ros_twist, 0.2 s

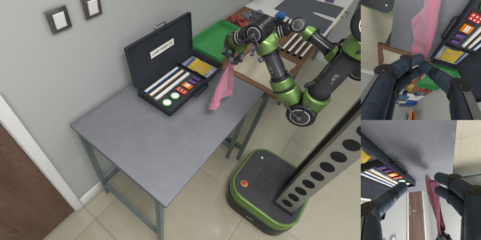R 441 -111 1023, 16 65 -74, -97 24 0, 41, tips 0 -29 146, 12 28 146, -12 28 147. L 452 180 1153, 11 -39 -91, 96 28 0, 0, tips 0 7 145, 12 -4 147, -12 -4 147. Base. Camera 115 1000 1761, 37 -52 -77, -77 -63 5

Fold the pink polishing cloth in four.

right_twist: {linear: {x: 0.000, y: 0.000, z: 0.000}, angular: {x: 0.00, y: 0.00, z: 0.00}}
right_gripper: {position: 0.041}
right_thumb: {thumb_x: 0.000, thumb_y: 0.000, thumb_z: 0.000}
right_index: {index_x: 0.000, index_y: 0.000, index_z: 0.000}
right_middle: {middle_x: 0.000, middle_y: 0.000, middle_z: 0.000}
left_twist: {linear: {x: -0.009, y: -0.121, z: 0.022}, angular: {x: -0.09, y: -0.17, z: -0.27}}
left_gripper: {position: 0.000}
left_thumb: {thumb_x: 0.000, thumb_y: 0.000, thumb_z: 0.000}
left_index: {index_x: 0.000, index_y: 0.000, index_z: 0.000}
left_middle: {middle_x: 0.000, middle_y: 0.000, middle_z: 0.000}
cmd_vel: {linear: {x: 0.000, y: 0.000}, angular: {z: 0.00}}
